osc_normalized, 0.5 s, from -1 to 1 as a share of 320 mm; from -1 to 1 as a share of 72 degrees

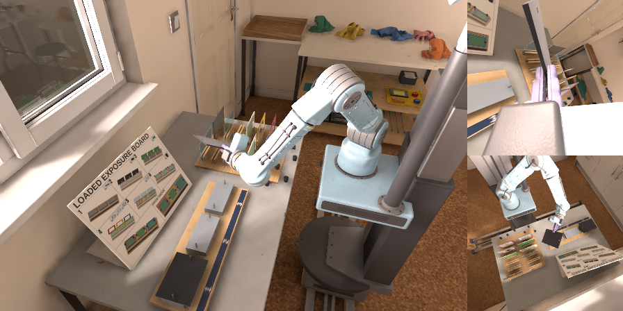R 528 247 991, 73 -64 -23, -20 -53 82, 4. Base. Camera 238 1016 1665, 24 -72 -65, -95 -31 -1

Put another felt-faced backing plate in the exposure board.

[-0.071, 0.408, -0.289, -0.307, 0.035, 0.412, 1.00, 0.000, 0.000, 0.000]
